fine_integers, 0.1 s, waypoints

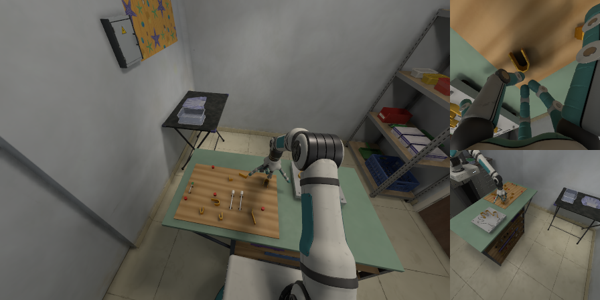R 682 61 902, 0 0 -100, 100 -3 0, 12, tips 0 -14 147, 112 -37 129, 8 11 146, -8 11 146, -113 -37 129. Base. Head 11 44. Camera 24 204 1713, 70 14 -70, 20 -98 0
68152,6067,90224,-22506,-21897,1,1225,0,-1447,14688,11239,-3664,12882,840,1111,14641,-832,1123,14611,-11268,-3664,12935,0,0,0,1985,7707

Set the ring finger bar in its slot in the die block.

68152,6067,88724,-22627,-21802,0,1229,0,-1458,14690,11244,-3675,12872,851,1147,14659,-844,1158,14628,-11295,-3625,12929,-2,0,-2,1985,7707
